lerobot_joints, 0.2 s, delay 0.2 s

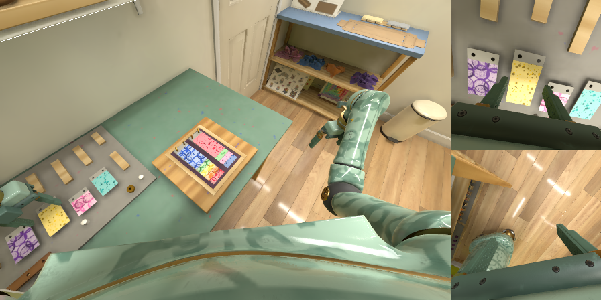R joints 29 14 26 92 113 159 82, 439 -457 15, 0 0 -100, 0 -100 0, 110. L joints 61 104 -87 115 102 -67 76, 274 528 53, 0 0 -100, 71 -71 0, 65. Torso joints 313. Base. Camera 143 -7 533, 51 -6 -86, -11 -99 0
{"right_j1.pos": 28.7, "right_j2.pos": 13.8, "right_j3.pos": 26.3, "right_j4.pos": 92.2, "right_j5.pos": 113.1, "right_j6.pos": 159.1, "right_j7.pos": 82.2, "right_grip.pos": 100, "left_j1.pos": 61.4, "left_j2.pos": 104.0, "left_j3.pos": -86.7, "left_j4.pos": 114.5, "left_j5.pos": 101.9, "left_j6.pos": -66.8, "left_j7.pos": 76.1, "left_grip.pos": 59, "t1.pos": 312.6, "forward.pos": 0.0, "left.pos": 0.0, "turn_left.pos": 0.0}

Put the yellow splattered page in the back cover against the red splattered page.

{"right_j1.pos": 28.7, "right_j2.pos": 13.8, "right_j3.pos": 26.3, "right_j4.pos": 92.2, "right_j5.pos": 113.1, "right_j6.pos": 159.1, "right_j7.pos": 82.2, "right_grip.pos": 100, "left_j1.pos": 61.2, "left_j2.pos": 104.1, "left_j3.pos": -86.8, "left_j4.pos": 114.2, "left_j5.pos": 102.0, "left_j6.pos": -66.6, "left_j7.pos": 75.1, "left_grip.pos": 59, "t1.pos": 312.6, "forward.pos": 0.1, "left.pos": -0.1, "turn_left.pos": 0.0}
